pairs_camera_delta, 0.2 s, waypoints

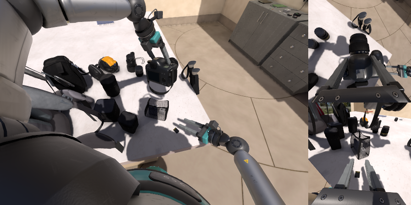R 152 107 568, -65 -23 73, 70 -56 44, 34. L 33 -197 524, 40 38 83, 78 34 -53, 72. Camera 652, 0 -57 -82

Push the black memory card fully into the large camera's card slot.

R: position x=+6 y=+55 z=+47 rotation rx=+4.3 ry=-0.8 rz=+2.4 | L: position x=-1 y=+0 z=-3 rotation rx=+0.1 ry=-0.2 rz=-0.1 grip=-10
